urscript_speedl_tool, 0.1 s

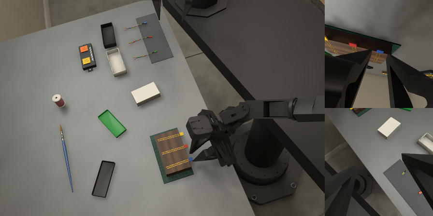R -48 612 687, -19 75 -64, -98 -9 19, 66. L -5 735 293, -65 73 -21, 30 -1 -95, 22. Camera 1627, -10 85 51, 99 12 0

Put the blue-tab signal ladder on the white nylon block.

speedl(in_tool([0.000, 0.000, 0.000, 0.00, 0.00, 0.00]), a=5) # right
rq_move(0) # right
speedl(in_tool([0.006, -0.001, 0.025, 0.00, 0.00, 0.00]), a=5) # left
rq_move(170) # left
